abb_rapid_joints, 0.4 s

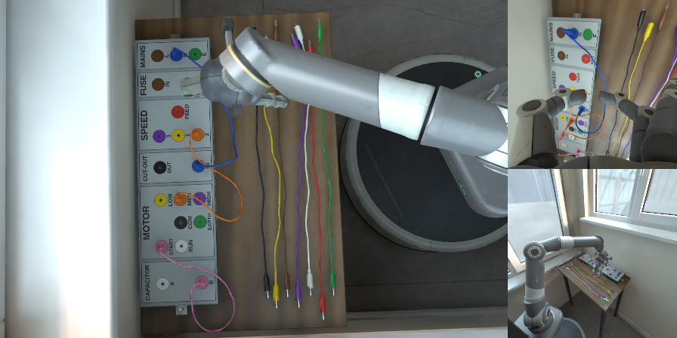R joints -24 22 -67 92 1 76 134, 562 -290 156, 20 -18 -96, -91 33 -25, 17, tips 0 -22 158, 30 125 157, 0 19 160, -30 124 157. Torso joints 506. Base. Camera 614 12 1373, -4 -11 -99, -90 43 -1
MoveAbsJ [-23.9,22.4,-67.5,91.6,0.6,76.1,133.5], vmax, fine, tool0;
g_MoveTo 17.3;
Set_thumb [0.0,-21.8,157.7];
Set_index [30.3,124.7,157.0];
Set_middle [0.0,18.8,160.1];
Set_ring [-30.3,124.4,156.7];
Set_torso [506.5];
Set_base [0.0,0.0,0.0];

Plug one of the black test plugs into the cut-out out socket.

MoveAbsJ [-31.2,21.9,-75.7,99.8,-17.9,66.7,125.3], vmax, fine, tool0;
Set_thumb [0.0,-21.5,157.6];
Set_index [30.3,124.7,157.2];
Set_middle [0.0,18.9,160.0];
Set_ring [-30.3,124.5,156.7];
